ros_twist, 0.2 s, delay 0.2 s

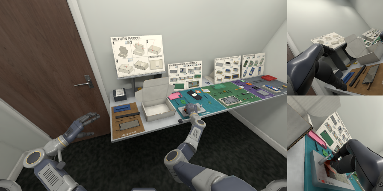R 681 -375 42, 65 -22 -72, 75 6 66, 0, tips 17 41 123, 18 51 125, 6 45 63, -10 43 56, -22 41 51. L 429 282 175, 64 -51 -57, -45 35 -82, 96, tips 15 12 123, 21 -106 124, 4 -106 125, -13 -107 122, -28 -104 102. Base. Head 0 40. Camera 118 1 663, 76 0 -65, 0 -100 0

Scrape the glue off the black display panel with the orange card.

right_twist: {linear: {x: -0.072, y: -0.018, z: 0.002}, angular: {x: 0.00, y: 0.00, z: 0.00}}
right_gripper: {position: 0.001}
right_thumb: {thumb_x: 0.000, thumb_y: 0.000, thumb_z: 0.000}
right_index: {index_x: 0.000, index_y: 0.000, index_z: 0.000}
right_middle: {middle_x: 0.000, middle_y: 0.000, middle_z: 0.000}
right_ring: {ring_x: 0.000, ring_y: 0.000, ring_z: 0.000}
right_little: {little_x: 0.000, little_y: 0.000, little_z: 0.000}
left_twist: {linear: {x: -0.002, y: 0.000, z: 0.001}, angular: {x: 0.00, y: 0.00, z: 0.00}}
left_gripper: {position: 0.096}
left_thumb: {thumb_x: 0.000, thumb_y: 0.000, thumb_z: 0.000}
left_index: {index_x: 0.000, index_y: 0.000, index_z: 0.000}
left_middle: {middle_x: 0.000, middle_y: 0.000, middle_z: 0.000}
left_ring: {ring_x: 0.000, ring_y: 0.000, ring_z: 0.000}
left_little: {little_x: 0.000, little_y: 0.000, little_z: 0.000}
cmd_vel: {linear: {x: 0.000, y: 0.000}, angular: {z: 0.00}}
head: {pan: 0.00, tilt: 0.00}
